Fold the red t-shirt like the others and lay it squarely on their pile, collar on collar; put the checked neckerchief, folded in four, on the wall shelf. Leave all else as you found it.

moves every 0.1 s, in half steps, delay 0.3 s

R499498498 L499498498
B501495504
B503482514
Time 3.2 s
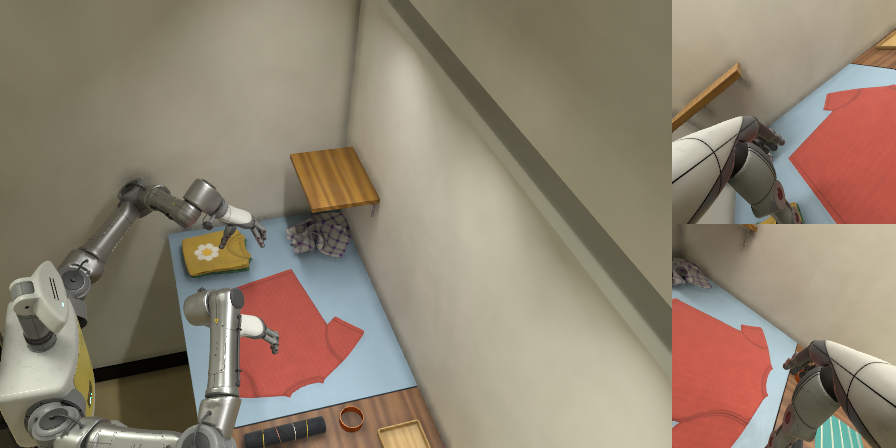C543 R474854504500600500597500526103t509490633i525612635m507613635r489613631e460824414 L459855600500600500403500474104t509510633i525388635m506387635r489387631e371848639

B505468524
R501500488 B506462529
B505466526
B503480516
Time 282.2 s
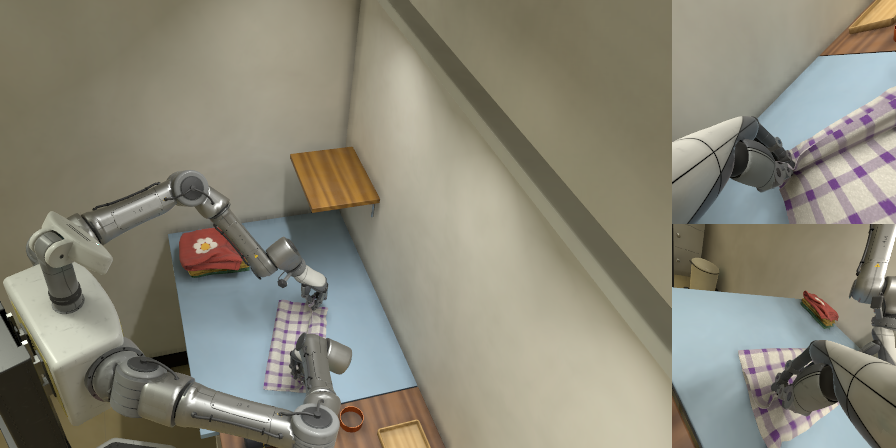C543 R510899513500600500437500578000t520559629i529562637m505548631r489551631e515810418 L515898581493600499400493499000t519446632i526440636m507441636r489449632e421794591

R505508498t501516490 L506508499501500508500t502476487
R504510498t501516490 L505508498501500508500t502476487
R502508499t501517490 L504508500501500506500t502476487
R502506499t501516491i492477490 L504506500502500505500t502477487i495521491
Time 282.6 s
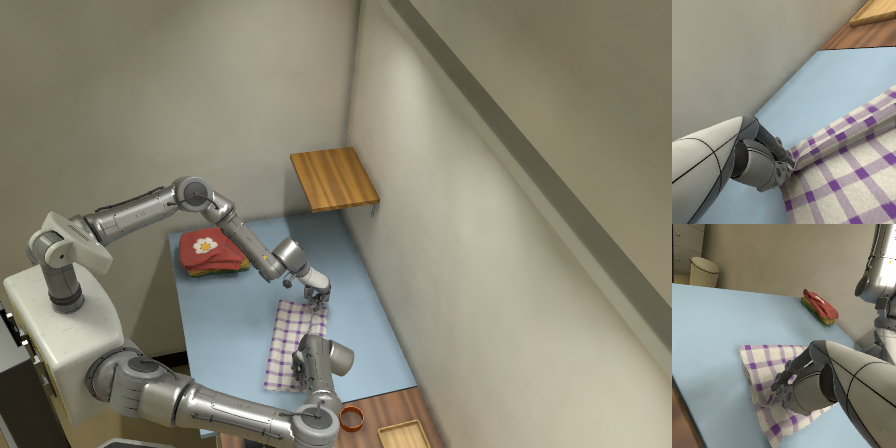C543 R512900513500600500437500578000t520559629i529562637m505548631r489551631e515811418 L517900581488599499401488499000t519446632i526440636m507441636r489449632e425795587

R503502497t500508495i493480492m500503501r500503500 L502502499t501485492i496517493m499509495r500497500
R502500495t498495502i494488496m501507503r500505500 L500498500t499499499i498509497m499505498r500495500
R500498496t496481505i495498498m501513504r500511501 L500498500t498513502i499500498m500497499r500493499
R500498496t497482506i496496498m501509504r500506500 L500498500t498511503i498503499m500500499r500495500
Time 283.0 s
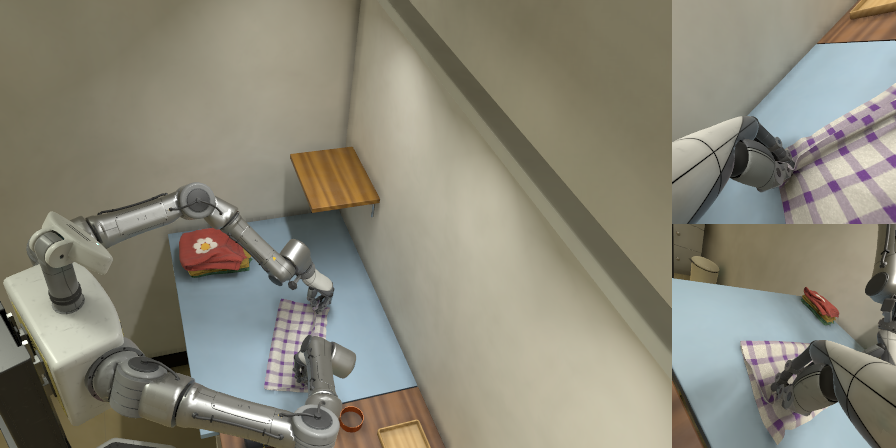C543 R513903513500600500437500578000t521560629i530562637m505548631r489551631e515813419 L518902581483599499402483499000t519446632i525439637m507442636r489449632e427799584

R499498494t496478506i497499498m500509503r500506500 L502496499t497515503i498500498m501496499r500493500
Rt498491502m500504501 L502496499t499508501r500496500
R499496498t499494500i500506500m500506500r500505500 L501498497t499506500i500494500m500494500r500494500
R500498496t500502499i500502500m500501500r500501500 L501498497t500500499i500498501m500498501r500498500
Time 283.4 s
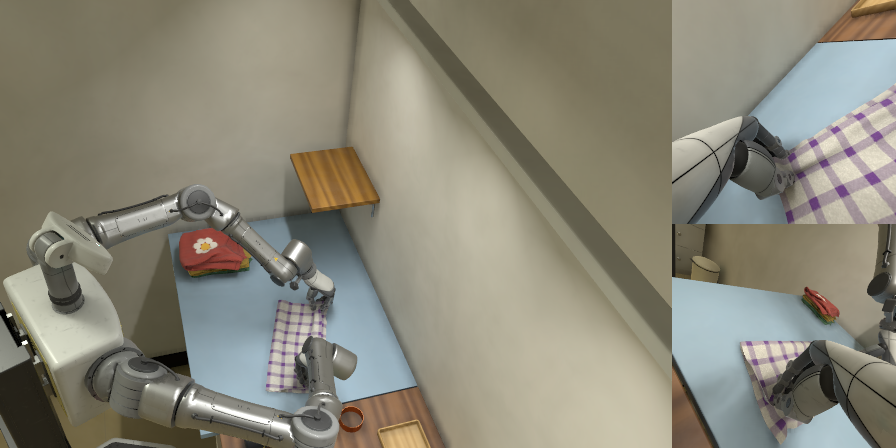C543 R514903512500600500437500578000t517544634i525559635m506559635r489560632e514813418 L519902581483598500402483498000t517457634i525441636m506441635r489442631e427800583

R500498496t500498499i500504500m500504500r500504500 L501498497t500502500i500496501m500496501r500496500
R501498497t500499500i500502500m500502500r500502500 L500496500i500498500m500498500
R501498497t499495500i500505500m500505500r500506500 L500496500t499505501i500495500m500495500r500494500
R500498496t500498500i500502500m500502500r500502500 L500498500t500501500i500499500m500499500r500499500
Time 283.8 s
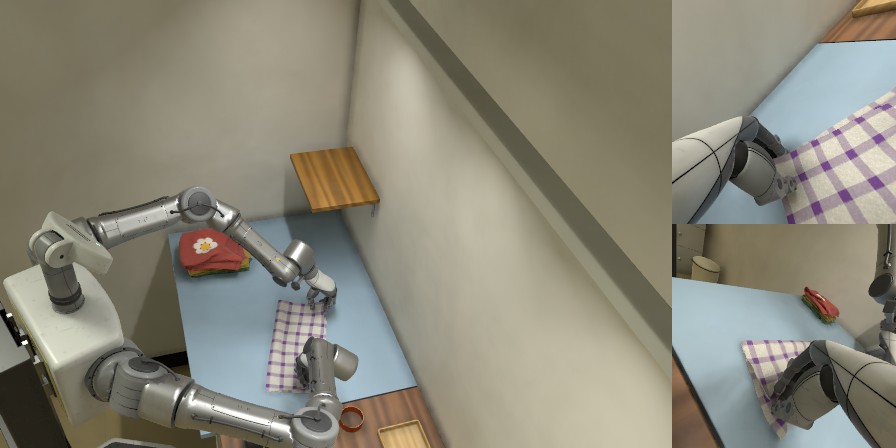C543 R514903511500600500437500578010t516537634i525564635m506564635r489564631e514813417 L521902581483599500402483498010t516463634i525436636m507436636r489436631e428802583

Rt499496500i500505500m500505500r500505500 L500498500t499503500i500496500m500497500r500497500
R498496496t500498500i500502500m500502500r500501500 L500498500t500501500i500499500m500499500r499500500
R500496496t499495500i500505500m500505500r500505500 L502496499t499504500i500496500m500496500r500496500
R502498495t499493500i500506500m500507500r500507500 L502496499t499507500i500494500m500494500r500493500
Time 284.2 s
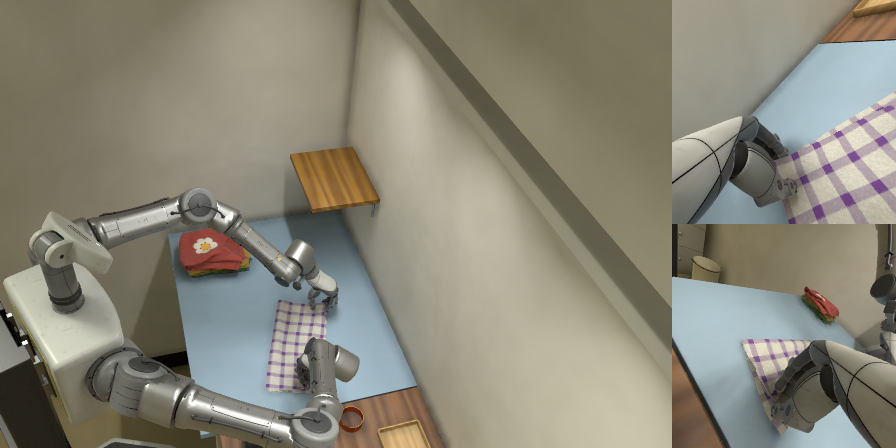C543 R515902510500600500437500578018t516533634i525568635m506568635r489569631e514813417 L521902581483598500402483498017t516466634i525433636m507433635r489432631e428803582

R506498495t499492500i500507500m500507500r500508500 L504496500499500498500t499509500i500491500m500491500r500491500
R511496495t499495500m500505500 L508496499499500494500
R515494495 L511492500500500491500
R515490495 L513488499500500491500
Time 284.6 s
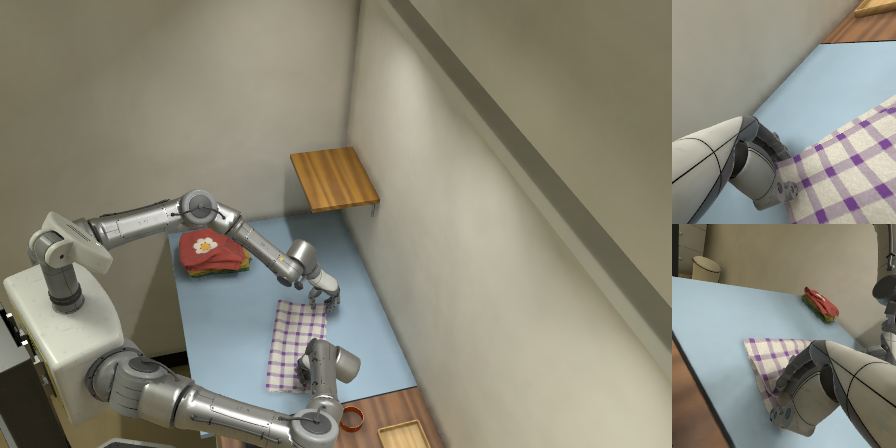C543 R516902509500600500437500578033t515526634i525575635m506576635r489576631e514813416 L523902581483599500401483498031t515473635i525426636m507426635r489425631e429804582

R513486494 L511486500500498489500e503496492
R511484495 L505484498501498487500e505484496
R510476498 L503476497502496486500e496476502
R509466500e502484504 L499472494501494487500e490484513
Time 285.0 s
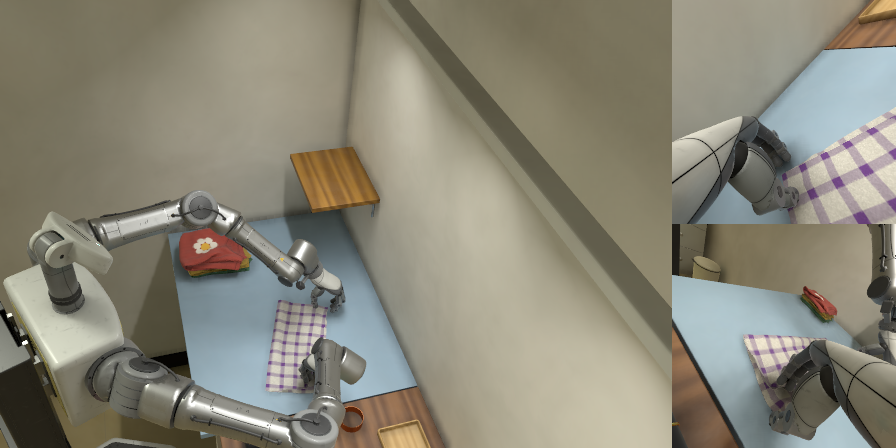C543 R520901508500600500437500578037t514524634i525577635m506578635r489578631e514812416 L527901581489599500401489498038t514476634i525422636m507422635r488422631e429803581

R504458500 L496466491500494485500e481492531
R503454501 L495466494500494485500e469510544
R500456500 L492468493499496487500
R501460502 L493472494498496490500
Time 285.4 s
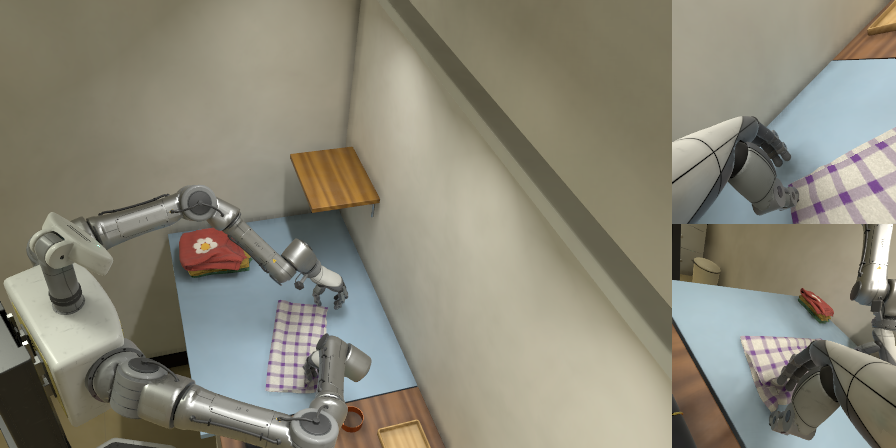C543 R522895508500600500437500578037t514524634i525577635m506578635r489578631e514808415 L528895580500600501400500494038t514476634i525422636m507422635r488422631e427798584

R498476501 L496482495
hold
R497498499 L497498499499500498500
hold
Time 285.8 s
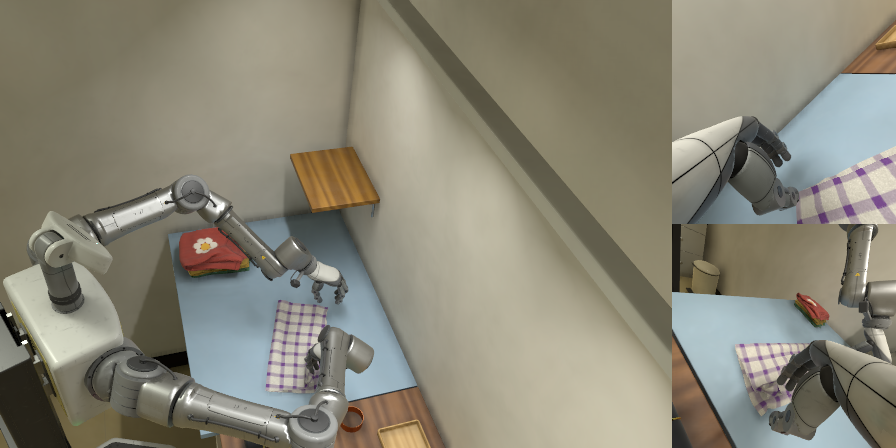C543 R523887508500600500437500578037t514524634i525577635m506578635r489578631e514805414 L528889579507600501401507492038t514476634i525422636m507422635r488422631e422799591

hold
R495498504500502500500m500499500r500499500 L488492499498494501500r500499500
R493500508500504500500t500501500 L482488495498490501500
R492502510500504500500t500504499i500499500 L481486491497486499500t500501500i500499500m500499500
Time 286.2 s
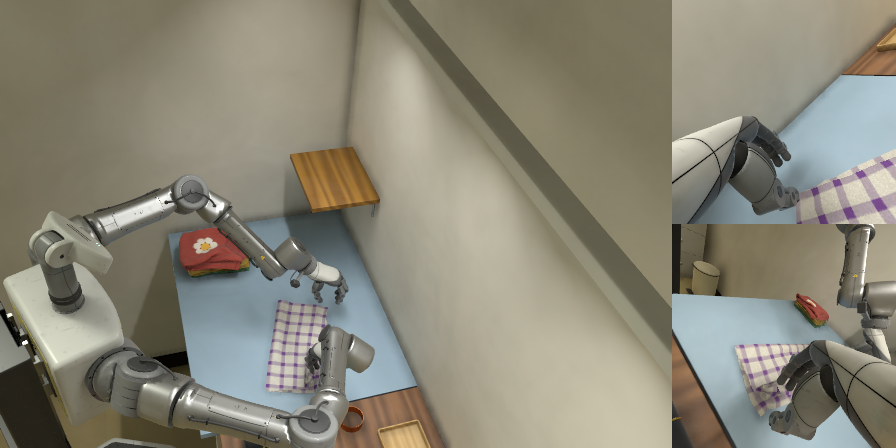C543 R523887508500600500437500578037t514524634i525577635m506578635r489578631e514805414 L529889579507600501401507491038t514476634i525422636m507422635r488422631e421800592

R492502512502504499500t501509499i500497500m500499500r500498500 L477486488497486499500
R492502512502504499500t500501500i500498500m500499500 L475486489498484501500t500501500i500499500r500499500
R490502513500506500500t500502500m500499500r500498500 L477486488498482501500
R490502513500506500500t499497500 L476486486497482499500t500502500i500499500m500499500r500499500
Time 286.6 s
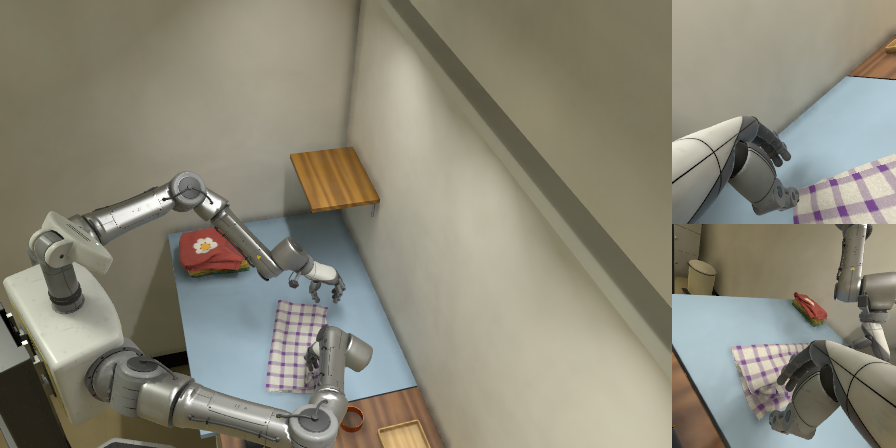C543 R522888510500600500439499579032t515528634i525576635m506577635r489577631e514805415 L525887577507600500402507482039t514477634i525421636m507421636r488421631e418799595

R491502515503506501500t500502500i500499500r500498500 L474486485497480499500t500501500
R491502515503506501500t500508498i500496499m500498499 L472488486497480499500t500502500i500498500m500498500r500498500
R490504513502508499500t500501500i500498500m500497500r500498500 L471488484497478499500t500501500i500499500m500499500r500499500e500494500
R490504513502508499500t499500500m500499500 L470490483496478500500t500502500i500498500m500498500r500498500
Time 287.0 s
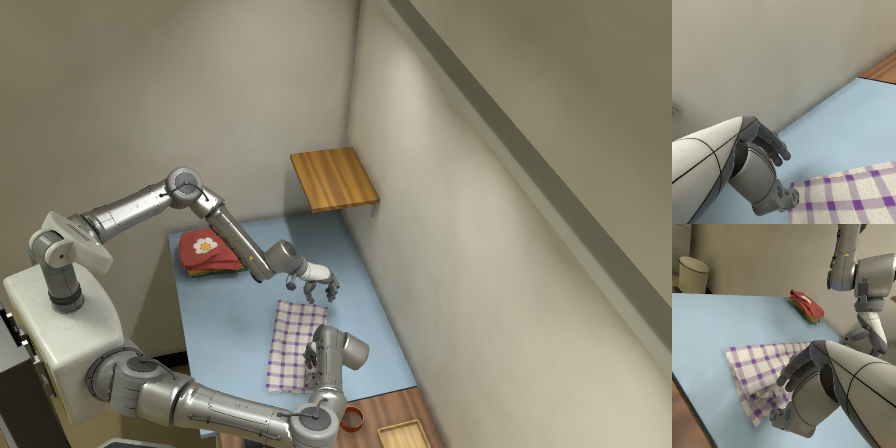C543 R521889512499600501442499582031t515528634i525575635m506576635r489575631e514806415 L521884575508600499405507470041t514478634i525421636m507421636r488420631e416799597

R490504513502506499500t500505499i500497500m500498500r500498500 L471490480496476502500t500501500i500499500m500499500r500499500
R490504513501506502500t500499501i500499501m500499501 L469494481498476501500t500502500i500498500m500498500r500498500
R492504512501508502500t500501500i500499500m500499500r500497500 L471494480497476499500t500501500i500499500m500499500r500499500
R494504511502508499500t500509498i499494499m500496499r500498500 L469496481496474500500t500502500i500498500m500498500r500498500
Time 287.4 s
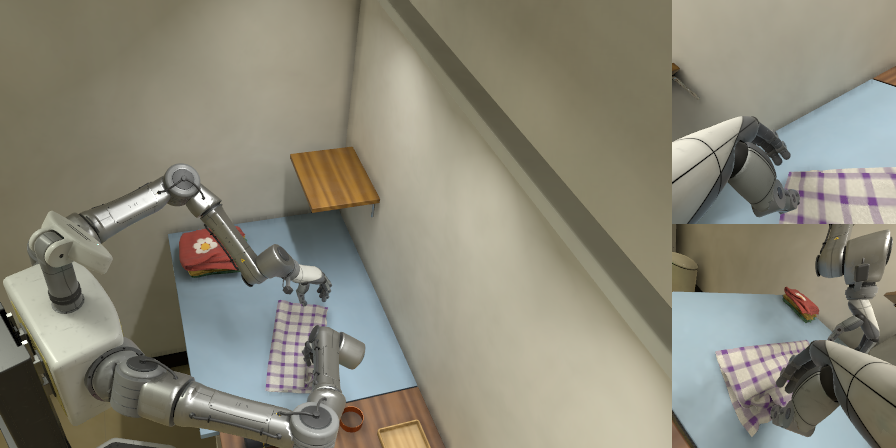C543 R519890515499600502447498585026t515531633i525573635m506574635r489573631e514806416 L516882571509600498411507455044t514479634i525419636m507419636r488418631e415797599

R492504510502508499500t500500501i500497500m500497500r500497500 L469498479496474502500t500501500i500499500m500499500r500499500
R491504509502508499500t499498500i500501500m500500501 L467500475496472500500t500502500i500498500m500498500r500498500e512500488
R493504508503508501500t500503499i500497499m500498500r500498500 L468502473497470497500i500499500m500499500r500499500
R494504507503508501500t500500501i500498500m500498500 L466506469497468497500t500503500i500498500m500498500r500498500
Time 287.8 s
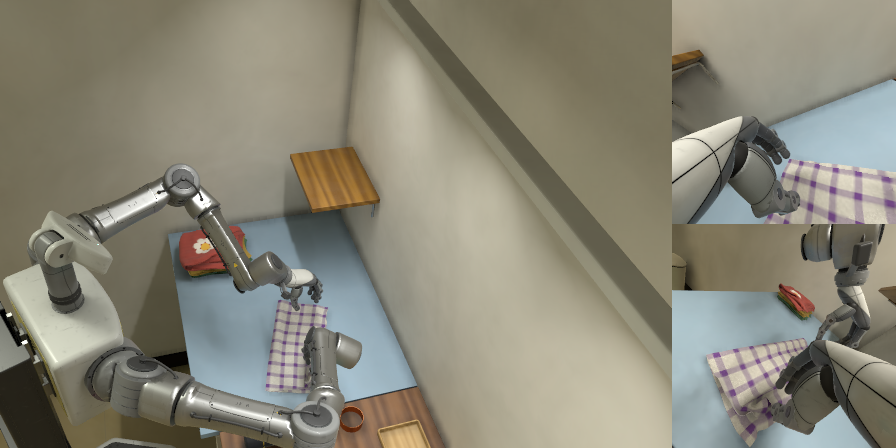C543 R518891518498600503452497588015t517538633i524567635m506570635r489570631e515807418 L509882567510599497423506437048t513481634i525417636m507417636r488416631e415798599

R495506504500508500500t500501500i500499500m500499499r500498500 L463512466497468497500t500501500i500499500m500500499r500499500
R497504503502508499500t500509498i499495499m500496499r500498500 L462516464497468497500t500503500i500497500m500498500r500497500
R496504502502508499500t500500501i500500501m500498501e499506498 L462520464497466497500t500501500i500499500m500499500r500499500e521526478
R496504500t500503499i500499500m500499500e502500504 L464522464497466497500t500503500i500497500m500497500r500497500e523528472
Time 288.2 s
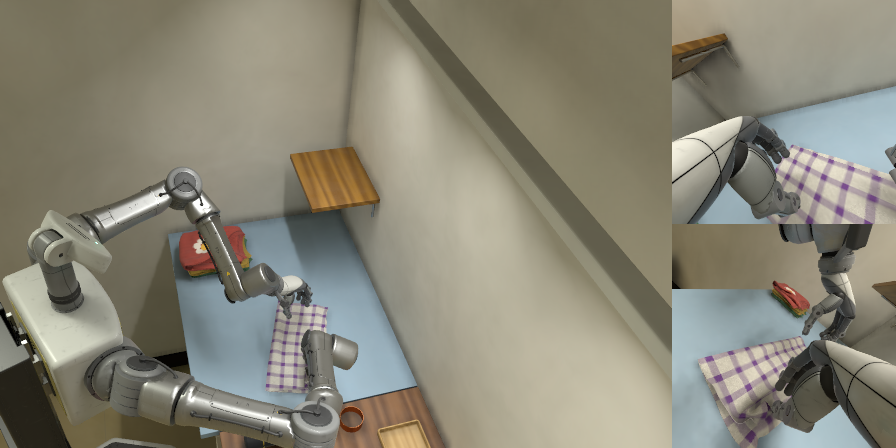C543 R517893520498600504457495590015t516536633i525566635m506569635r489568631e515808418 L503883561513599496438505422051t513483634i525415636m507415636r488415631e417799597

R496502500500502500500t501512496i500493498m500496499 L467524465497468497500t500501500i500499500m500499500r500499500e523534472
R498500501t499497501i501500500m500499500 L473526468497468497500t500503500i500497500m500497500r500497500e522536470
R498504501 L475528474497468497500t500501500i500499500m500499500r500499500e520536471
R498504501 L480524480497470497500t500503500i500497500m500497500r500497500
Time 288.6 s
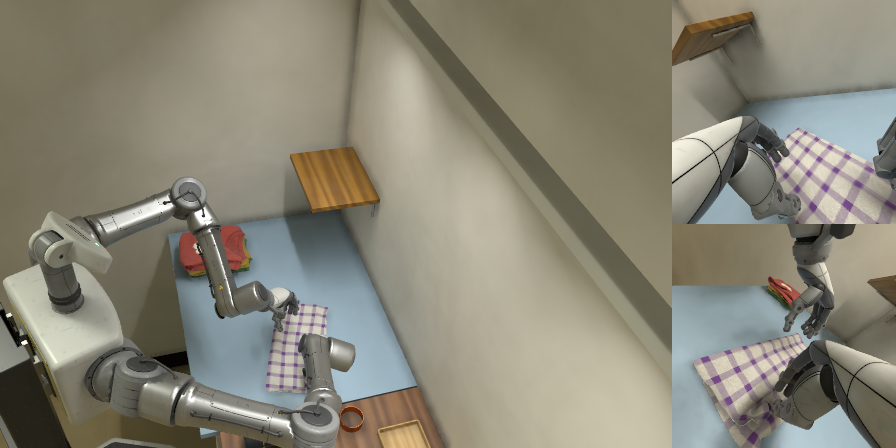C543 R517894520498600505461495592007t517542632i524564634m506566635r489566631e515807418 L495888553517598497461504408056t513485634i525413636m507413635r488412631e421806592

R496504500i500502501 L485524485497472497500t500501500i500499500m500499500r500499500
R496504500 L490522492497478497500t500502500i500498500m500498500r500498500
R496508500 L495520498497486499500
R496510502 L497520499
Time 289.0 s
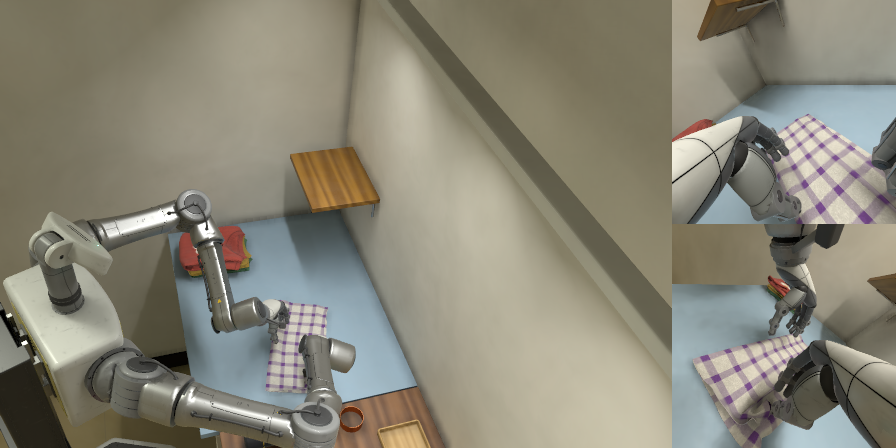C543 R517895520498600505461495592013t516536634i525565635m506566635r489566631e515808418 L492893549520598499481503402060t512487634i525411636m507411635r488410631e424812588

R498512501 L497520499
R497516499 L498520501
R497516499 L498518501
R496516500 L497516499
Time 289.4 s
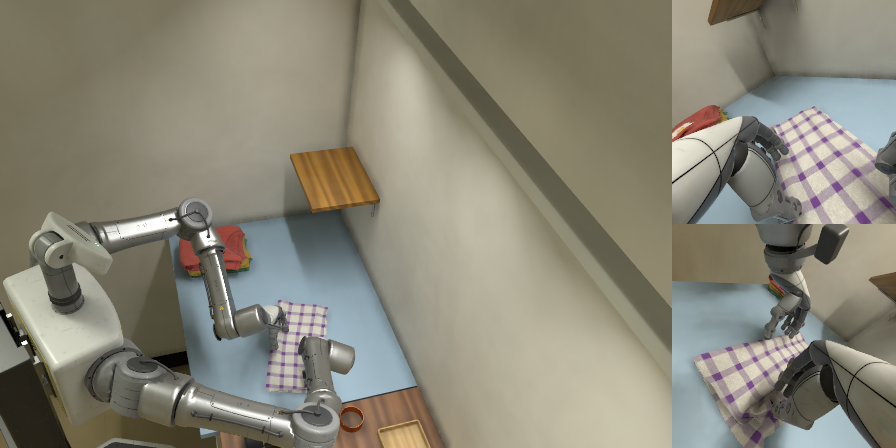C543 R517897520498600505461495592013t516536634i525566636m506566635r489566631e515809418 L491898548521598499490501401063t512488634i525409636m507410635r488409631e425817586

R496514502 L497516499
R496514502 L496514502
R498512501 L496512502e502504495
R497506499
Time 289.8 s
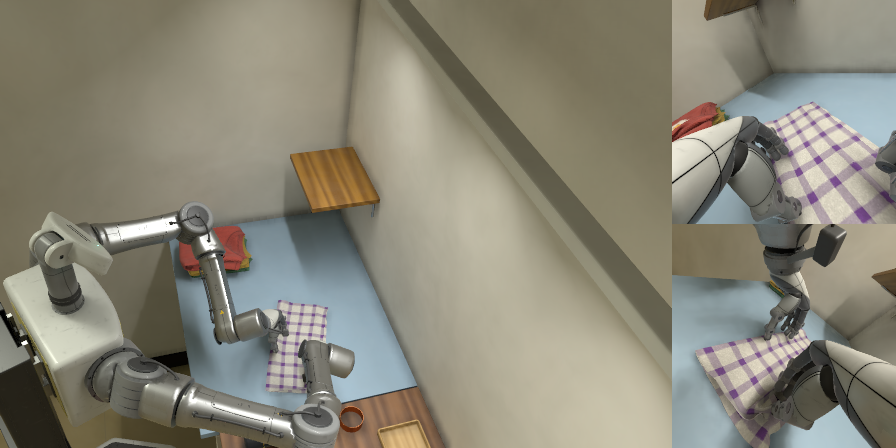C543 R517901520498600505461495592013t516536634i525566636m506566635r489566631e515812419 L491902548521598499489501401063t512488634i525409636m507410635r488409631e425820585

L497502499
hold
hold
hold
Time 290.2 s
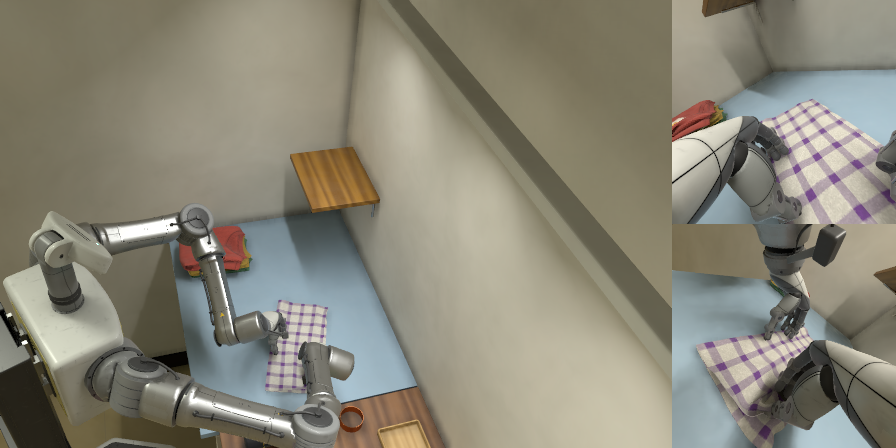C543 R517904520498600505461495592013t516536634i525566636m506566635r489566631e515813420 L491904548521598499490501401063t512488634i525409636m507410635r488409631e425821584

L498498501
R498498501 Lm499500500
hold
L498498501m499499500
hold
Lm500499500
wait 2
R498500501 L498500501
R498502501
L497502499m501500501
R496500500t500498500i500502500m500502500r500502500
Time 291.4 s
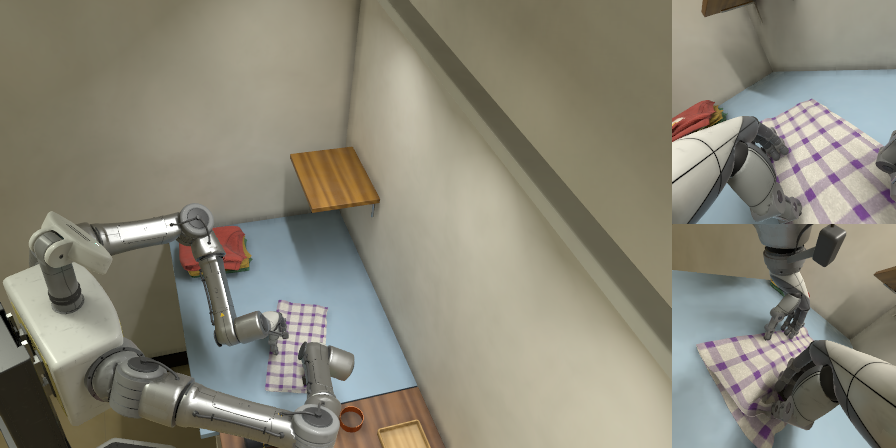C543 R517904520498600505461495592013t516536634i525566636m506566635r489566631e515813420 L492904548521598499489501401063t512489634i525409636m506409635r488409631e425821584

Rt500497500
R497500499i500502500m500503500r500502500 L498502501
Rt499495500i500503500m500503500r500503500
R499500498
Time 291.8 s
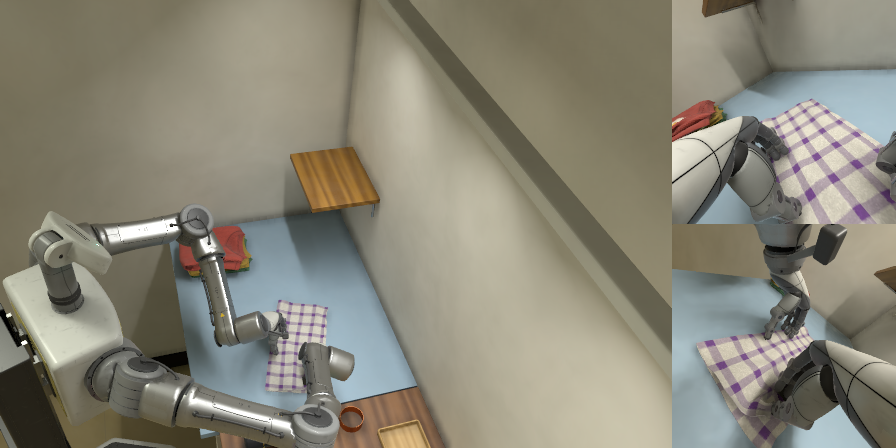C543 R517904520498600505461495592014t516535634i525566636m506566635r489567631e515814420 L491904548521598499490502401063t512488634i525409636m507409635r488409631e425822584

R499500498497500499500t499493500i500504500m500504500r500504500
R498500496i500502500m500502500r500502500 Lt500501499
R498500496t499492500i500504500m500504500r500504500 Lm500499500
R500498496m500502500
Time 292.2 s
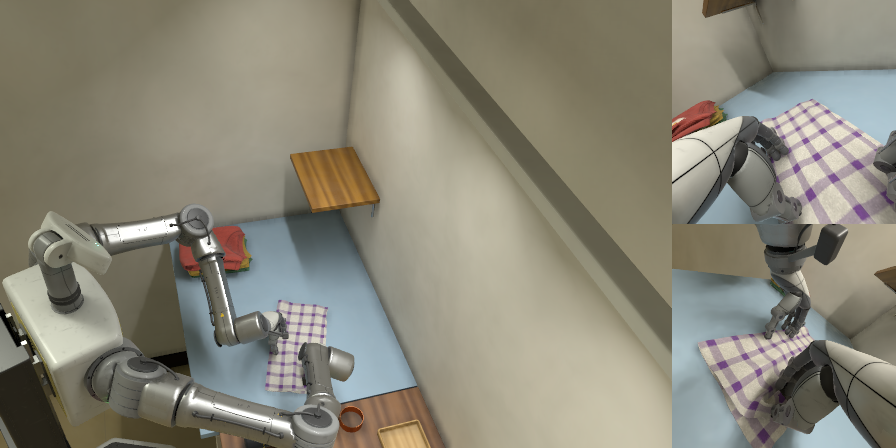C543 R517904520498600505461495592021t516532634i525570636m506570635r489570631e515814420 L491904548521598500490502401063t512489634i525409636m507410635r488409631e425822584

R501498493t499491500i500505500m500505500r500505500
R501500493t499494500i500503500m500503500r500503500
R499500494499500498500t499492500i500505500m500505500r500505500
R499498494t499494500i500503500r500503500 Lt500499501
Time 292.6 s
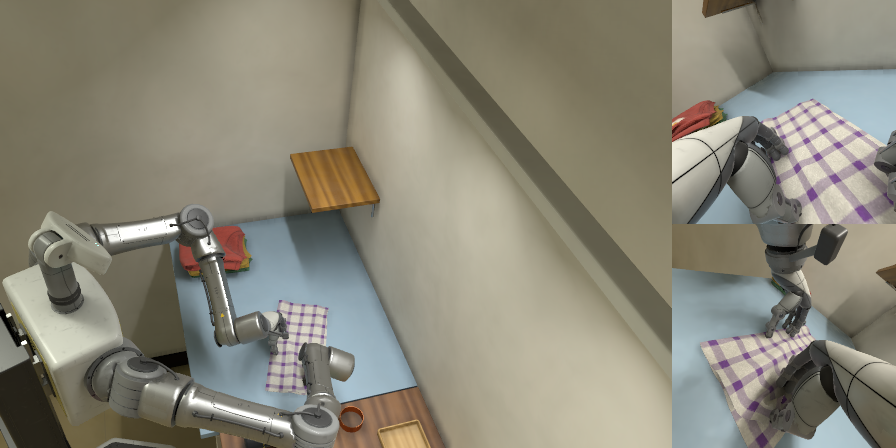C543 R518904519498600504461496592032t514526634i525574636m506574635r489575631e515813419 L492904548521598500490502401064t512489633i525409636m507409635r488409631e425822584

R501498493t499492500i500504500m500505500r500504500
R501500493i500503500r500503500
R501500493498500501500t499494500i500504500m500504500r500504500
R499498494
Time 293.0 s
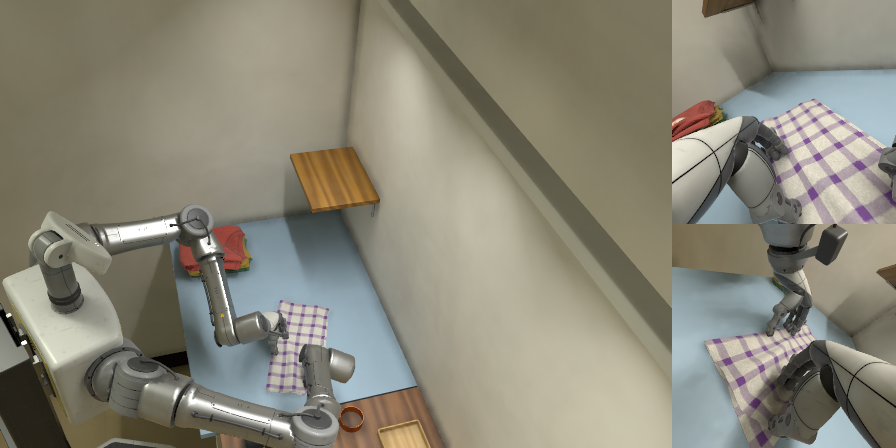C543 R519904517499600503461497592045t513518634i525579636m506580635r489580631e514813418 L492904548521598499490502401064t512489634i525409636m507409635r488409631e425822584

Rt499497501 Lm499499501
hold
Rt500501501i500499500r500499500 Lt500500499
Rt500507500i500496500m500498500r500496500
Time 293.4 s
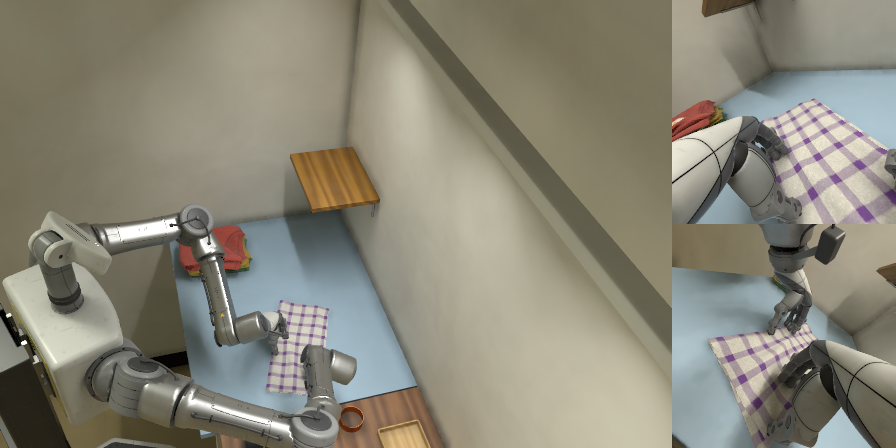C543 R519904516499600502461497592053t513513633i525583636m506583635r489584631e514813417 L492904548521598499489501401063t512489634i525409636m507409635r488409631e425822584

Rt501511499i499494499m500497499r500494500
Rt501510498r500494500 Lm500499501
Rt500506499i500496499m500497499r500494500 Lt500500501
Rt500501500m500497500
Rr500497500
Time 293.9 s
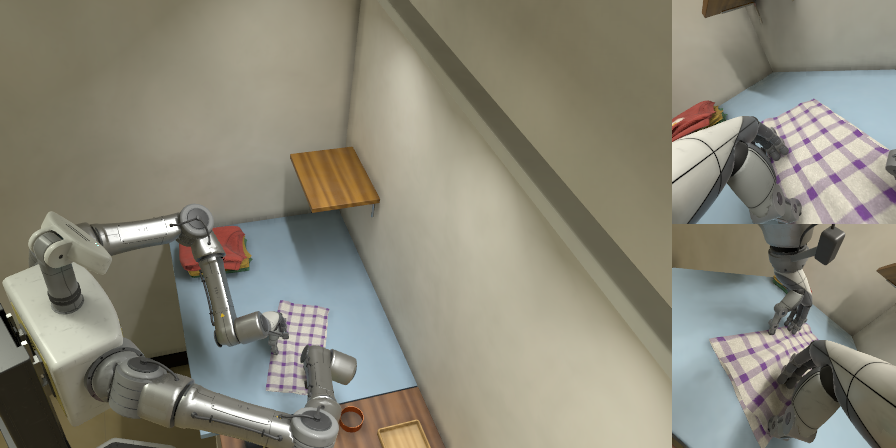C543 R519904516499600502461497592043t514521634i525578635m506581635r489579631e514813417 L492904548521598500489502401063t512489633i525409636m506409635r488409631e425822584

Ri500500501r500498500
Rr500498500
R498494501t500499501m500499501
R498484501i500499500r500498500
R498474501m500498500
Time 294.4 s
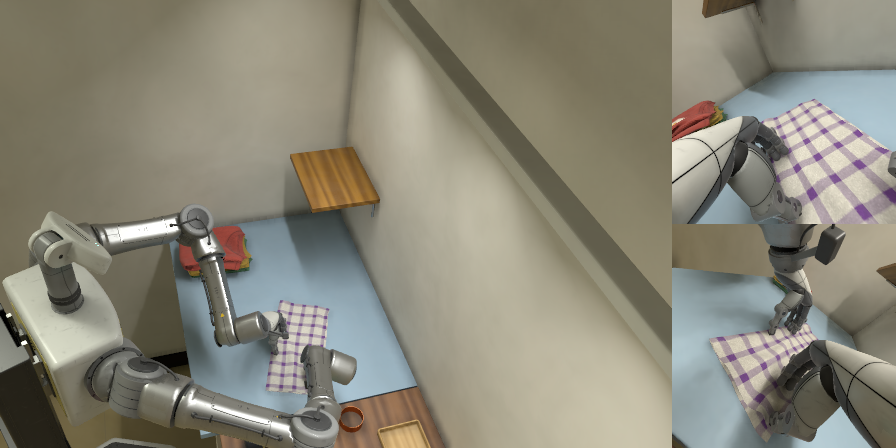C543 R519904516499600502461497592037t514523633i525576635m506578635r489573631e514813417 L492904548521598500489502401063t512489634i525409636m506410636r488409631e425822584

R498470501i500503500m500502500r500507500e501478497 Lm500498500
R496472500t499497500i500507500m500505500r500511500e502484504
R496476502t499495500i500507500m500507500r500511500
R499484503498504501500t500499500i500502500m500502500r500503500
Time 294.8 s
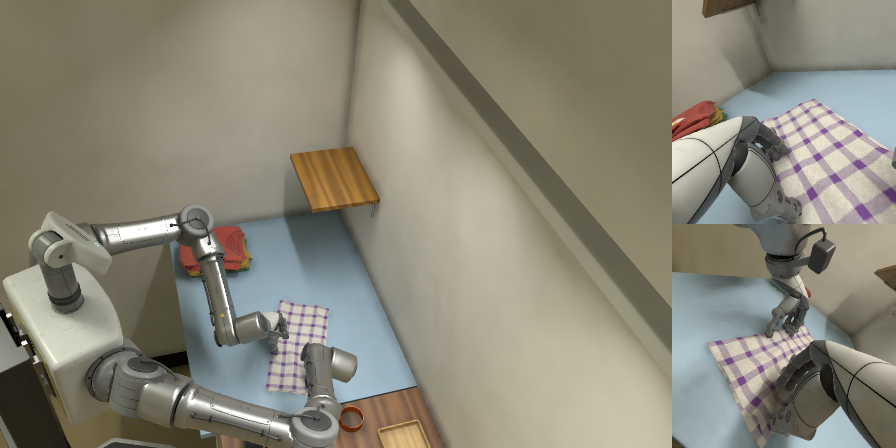C543 R519900516499600502461497592038t514522634i525576635m506577635r489573631e514810417 L492904548521598500489502401063t512489634i525409636m506409635r488409631e425822584

R499492507498512505500t500497500i500503500m500503500r500503500
R499498513499516507500i500502500m500501500 Lt500501500
R501500522500518509500t499496500i500504500m500504500r500504500 Lt500501499
R501500528498518510500t500498500i500501500m500501500r500502500 Lm500499501
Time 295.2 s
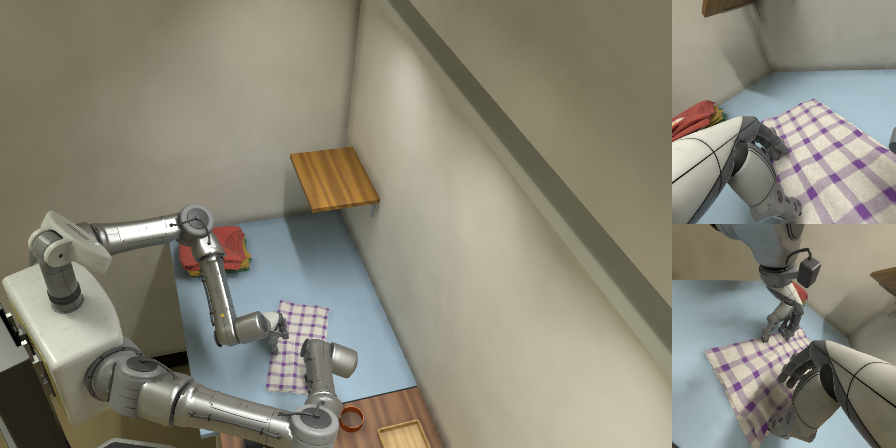C543 R519897516497600502465497594046t513520634i525582635m506582635r489582632e514808417 L492904548521598499489502401063t512489634i525409636m507409635r488409631e425821584

R503500536497518508500t500497500i500503500m500503500r500503500
R504500544497516508500
R502500549499516507500t500497500i500503500m500503500r500503500
R504500553499516507500e507508550
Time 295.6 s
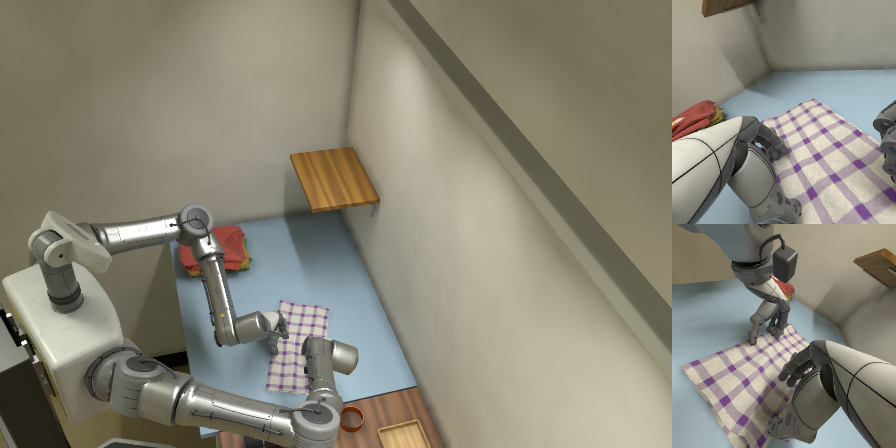C543 R520897522490600501478497597053t513516634i525585635m506585635r489586631e515809421 L492904548521598499489502401064t512489633i525409636m507409635r488409631e425821584

R505500555499516507500t500498500i500502500m500502500r500502500
R506500557499514507500t500498500i500502500m500502500r500502500
R504504553498514505500r500502500
R502502549500512504500t500498500i500502500m500502500r500502500
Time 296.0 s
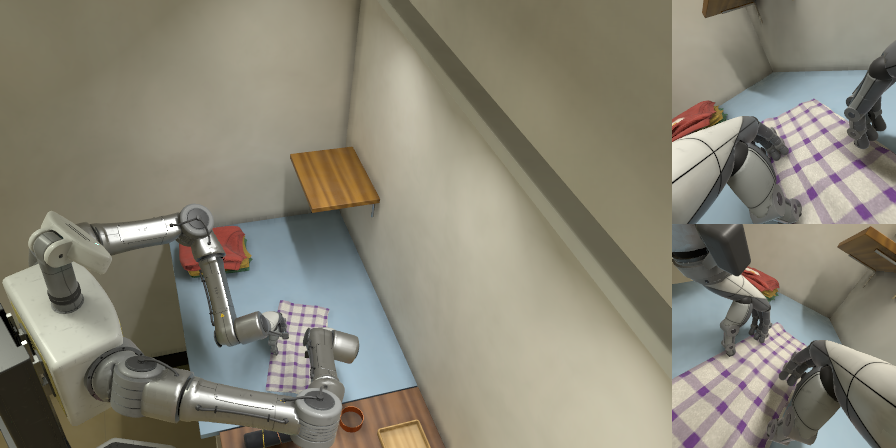C543 R521898532485599501488497599058t512514634i525588635m506588635r489589631e516810428 L492904548521598500489502401064t512489633i525409636m507409635r488409631e425821584

R503502545499510503500
R501500532499508503500
hold
R497498503
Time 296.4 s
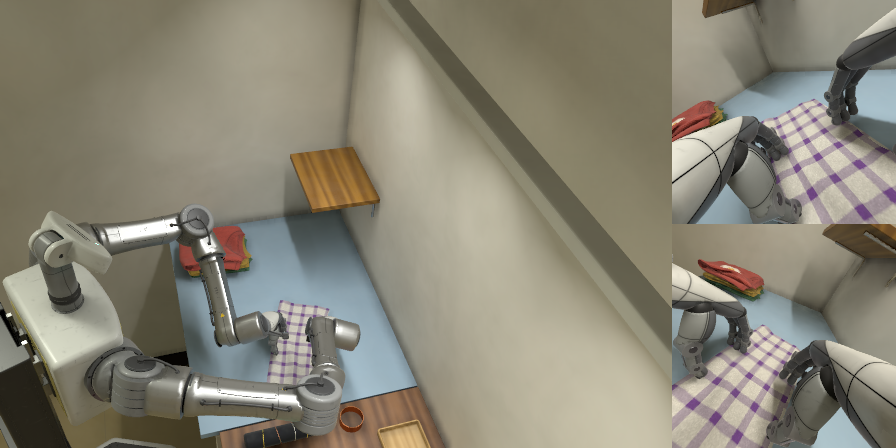C543 R522899544479598501498499600062t512512634i525590635m507590635r489591631e517813440 L492904548521598500490502401064t512489633i525409636m507409635r488409631e425822584

hold
hold
R497504499
R496508500501502502500
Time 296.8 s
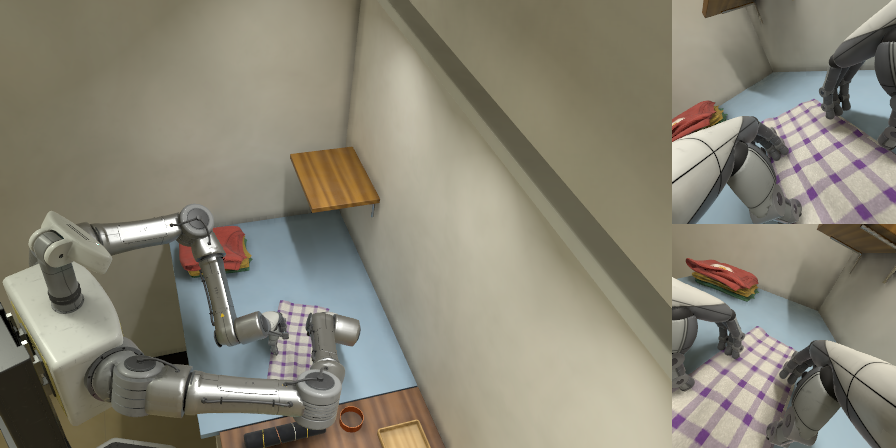C543 R522899546479598501500499600063t512511634i525591635m507591635r489591631e517814442 L492904548521598500489502401064t512489633i525409636m507409635r488409631e425822584

R496512500
R496514500501502502500
R496514500502504504500
R494514501
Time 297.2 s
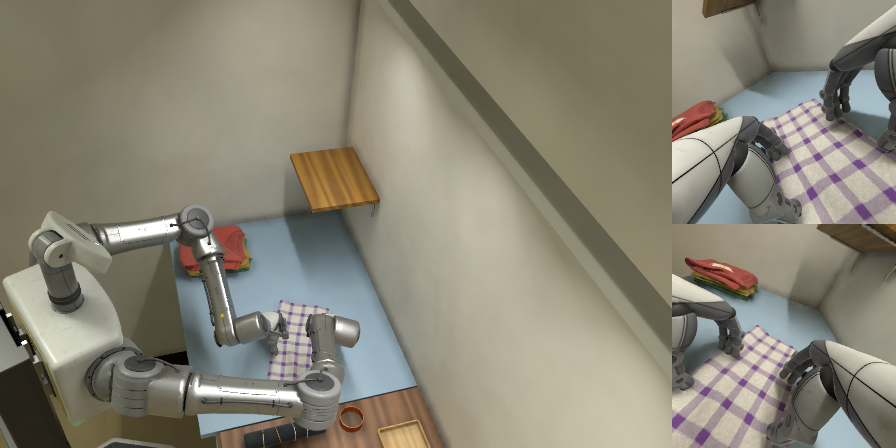C543 R522901546478598502501498600063t512511634i525591635m507591635r489591631e516815442 L492904548521598500489502401064t512489633i525409636m507409635r488409631e425822584

R494512501501502502500
R496510502501502502500
Re499506507
hold
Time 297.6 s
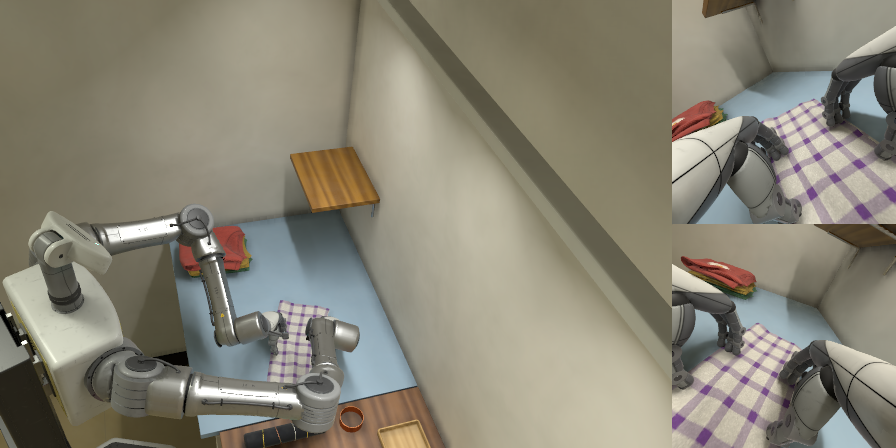C543 R522904546476597503503498600063t512511634i525591635m507591635r489591631e516817442 L492904548521598500489502401064t512489633i525409636m507409635r488409631e425822584

R496504500 Lm499499500
hold
Rt500502500i500498500m500498500r500498500 Lt500498501i500501500m499501500r500502500
Rt500504500m500499500r500496500 Lt500495501m500501500r500504500
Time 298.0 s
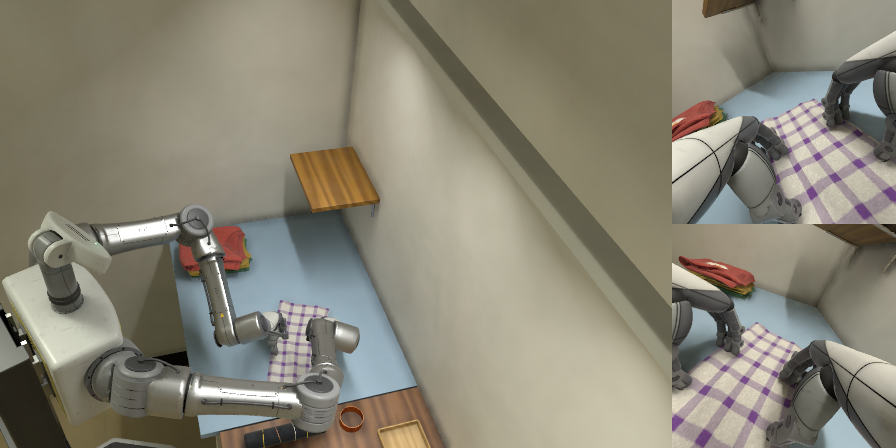C543 R522904546475597503504498600064t512510634i525591635m507590635r489591631e516818443 L492904548521598500489502401064t512489633i525409636m507409635r488409631e425822584

Rt501513499i500493500m500497500r500494500 Lt501488500i500505500m500503500r500505500
R496504500503500501500t502525497i499487499m500493499 Lt501479497i499511499m500506499
Rt503533493i499481497m500489498r500495500 L498502501500500500500t502469493i499518497m500511498r500504500
R497502497t502524494i499484497m500488498r500492500 Lt502476494i499516498m500512499r500506500
Rt500511497i500491498m500491499r500493500 L497500499t500488497i500509499m500509500r500506500
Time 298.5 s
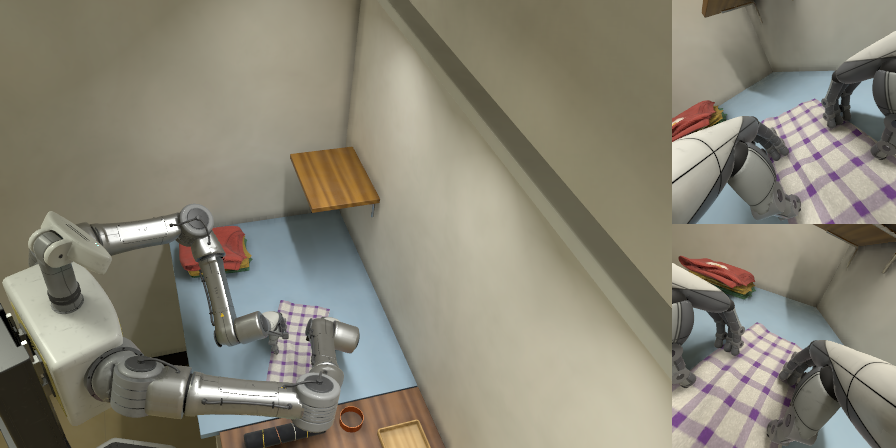C543 R522904546475597504504497600054t513517634i525586635m507589635r489587631e516818443 L492904548521598499489502401055t513482634i525413636m506410635r488413631e425822584

Rt497496502i500501501m500497501r500494500 Lt497503501i500500501m500503500
Rt496486504i501507502m500501501 Lt496514504i501494501m500500501
Rt496478505i501512503m500506502r499500500 Lt496521505i501490502m500496502r500500501
R495502498500500500500t497486503i501506501m500501501r500496500 Lt497515503i501495501m500499501r500503500
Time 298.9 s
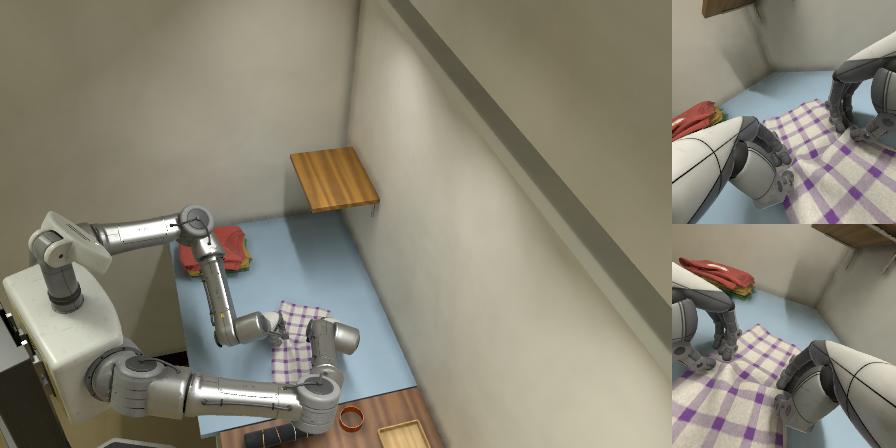C543 R522904546475597505504496600013t518543629i524569633m507575633r489582631e516818442 L492905548520598500489502401015t518458629i524429634m506423634r488419631e425822584

Rt498491502i500504501m500502501r500498500 L497500499501500497500t498509502i500497501m500499501r500502500
Rt499497501i500499500m500498501r500496500 Lt500501501i500502500m500501501
L498500501500500500500t500496500m500500501r500504500
Rt500500501 Lt501491499i500505499m500502500r500506500
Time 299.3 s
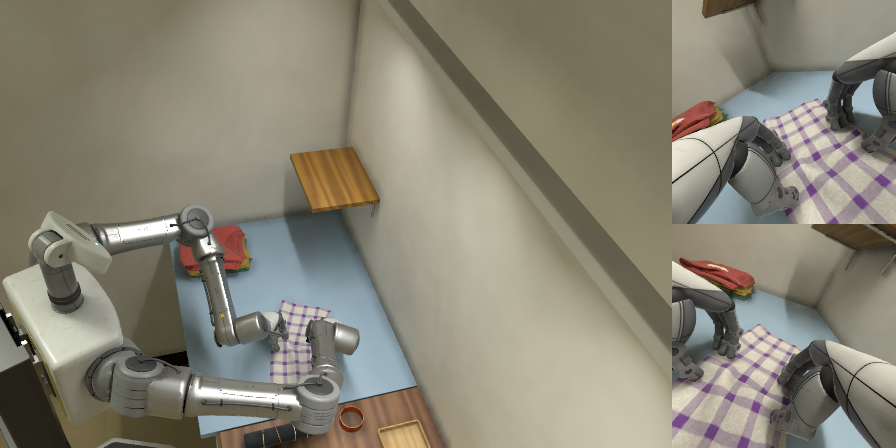C543 R521904546475597505504495600036t515526634i525578635m507578635r489580631e516818442 L491904548521598500489502401038t514476634i525421635m506422635r488420631e425822584

Rt500502500i500499500m500499500r500497500 Lt501484497i499508499m500504499r500506500
Rt501510498i500494499m500497499r500495500 Lt502480495i499511498m500506499r500504500
Rt502519495i499489498m500494498r500495500 Lt501481494i499511497m500507498r500503500
Rt502527491i499485496m499491497 Lt500488496m500506499r500504500
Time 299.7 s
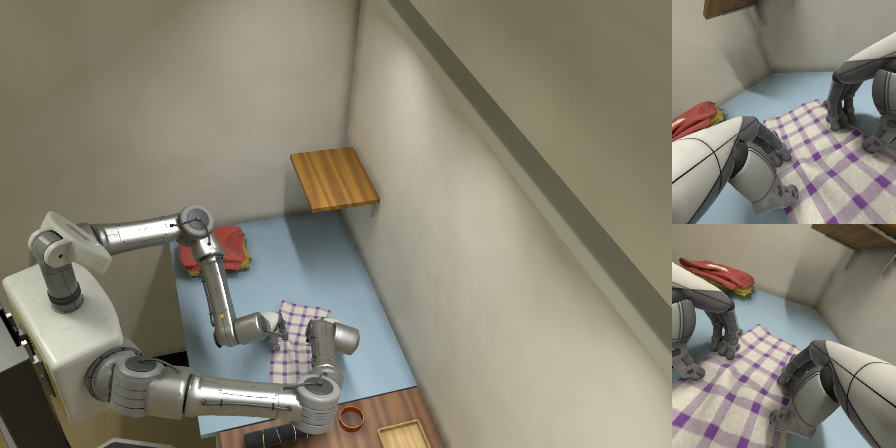C543 R522904546475597505504496600035t514526634i525578635m507577636r489577631e516818442 L491904548521598500489503401027t516468633i525426635m506423635r489426631e425822583

R495502498500500500500t502524491i499486496m499491498r500496500 L497500499t499496499i500503499m500504499r500505500
Rt500515495m500493499r500495500 L497500499502500499500t498501501i500501501m500503500
R497502497500500500500t499507498i499494499r500494500 Lt498501501r500504500
Rt498503500i499494499m500497500r500495500 Lt498502502
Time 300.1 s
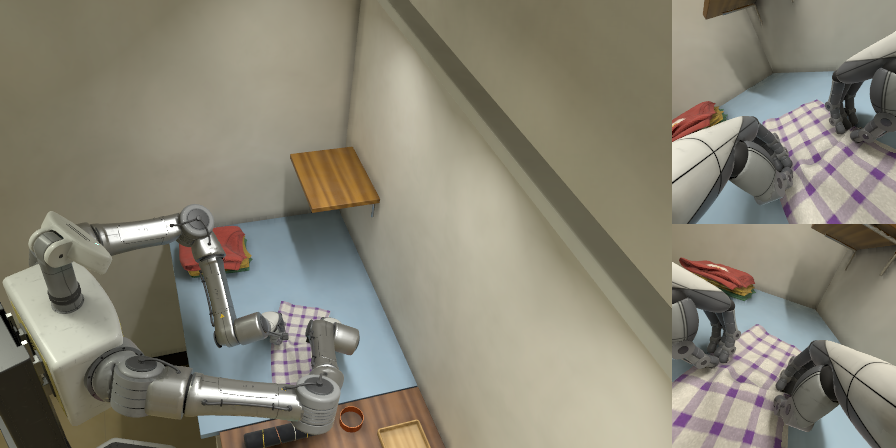C543 R522904546475597506504495600003t519548628i524564632m506570633r489573631e516818442 L492905548521598500489503401001t519451628i524437632m506430633r489429631e425822583

Rt498499501i499496499r500495500 Lt498504502i500499501m500501501r500503500
Rt498495502i500498500m500499500r500496500 Lt498506502i501498501m500500501r500503500
Rt498494503i500501501m500500501r500496500 Lt498506502i501498501
Rt498492503i501503501 Lt498505502i501498501r500503500
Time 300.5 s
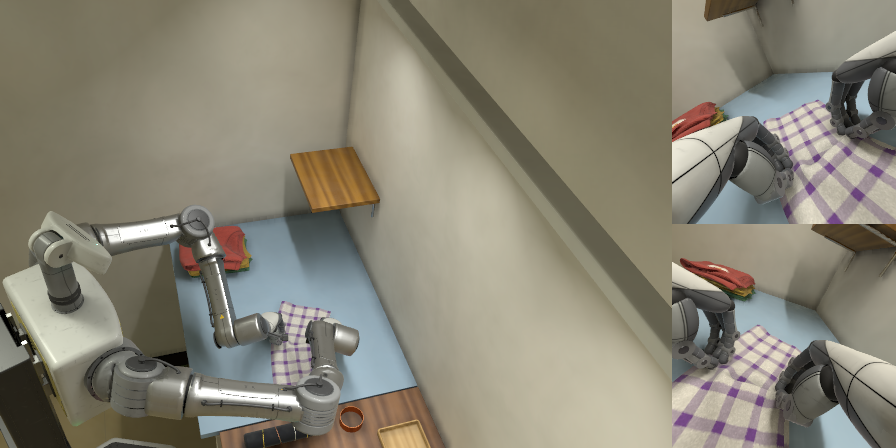C543 R522904546476597506503495600000t519551628i524563633m506566633r489567631e516818441 L491905548521598501489504401002t518453630i524437633m506433633r489433631e425822583

Rt498493503i501503501 Lt499504502i500498501
Rr500498500 Lt499503501
Rt499496502i500501501 Lm500500501
Rt499497501i500501501m500501501
